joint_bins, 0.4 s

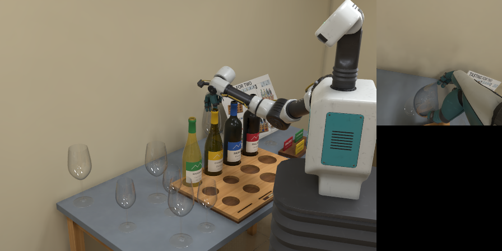R joints 34 46 66 15 -77 39, 489 -665 225, 0 0 -100, 54 -84 -1, 68, tips 15 4 125, 24 88 125, 6 87 125, -10 40 61, -21 40 55. Torso joints 403. Base. Camera 105 1264 989, 23 -89 -39, -97 -25 0

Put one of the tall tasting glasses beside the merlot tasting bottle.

132 133 136 129 114 131 142 128 128 128 128 128 128 128 128 128 128 128 127 128 128 127 128 128 128 128
